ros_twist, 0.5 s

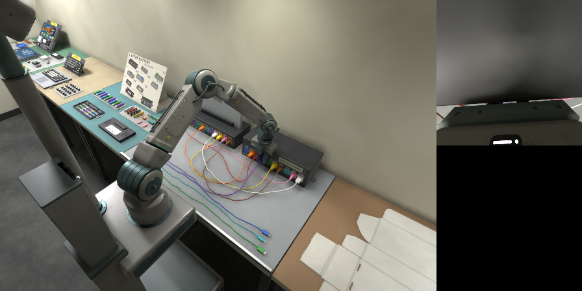R 610 -146 52, 0 0 -100, -1 -100 0, 22. Base. Camera -181 -532 890, 58 48 -66, 64 -77 -1

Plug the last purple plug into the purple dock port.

twist: {linear: {x: -0.008, y: 0.005, z: 0.030}, angular: {x: 0.00, y: 0.00, z: 0.05}}
gripper: {position: 0.018}
cmd_vel: {linear: {x: -0.001, y: 0.000}, angular: {z: -0.001}}
